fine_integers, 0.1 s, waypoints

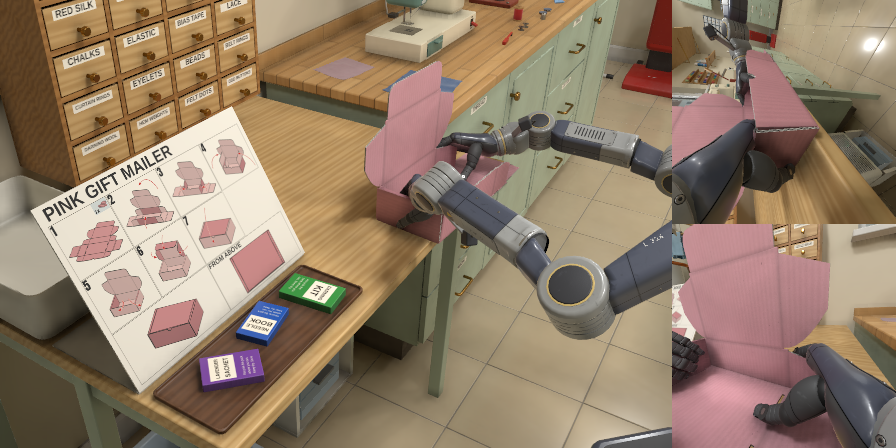R 698 -112 820, 25 73 -64, 92 2 38, 73, tips 33 9 125, 21 97 125, 4 97 126, -12 92 122, -27 93 108. L 678 111 821, 65 -2 -76, 3 100 0, 11, tips 17 -40 123, 21 -62 124, 4 -69 124, -12 -64 121, -28 -86 109. Base. Camera 171 1157 1554, 45 -71 -54, -84 -54 0
69795,-11158,81958,-16569,-20052,-11464,7348,3258,855,12516,2108,9728,12521,430,9678,12566,-1239,9194,12177,-2732,9333,10770,67764,11135,82144,398,24390,-142,1112,1723,-3960,12341,2091,-6224,12376,405,-6919,12419,-1242,-6365,12112,-2752,-8593,10912,0,0,0

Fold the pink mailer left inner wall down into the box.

69610,-10651,80228,-16556,-20315,-11251,8553,1487,-321,12533,2082,9580,12578,432,9526,12564,-1245,9204,12179,-2730,9337,10792,67892,11026,81842,482,24234,-225,0,1619,-4737,12069,2093,-6101,12418,407,-6838,12408,-1257,-6210,11996,-2752,-8540,10913,28,8,1
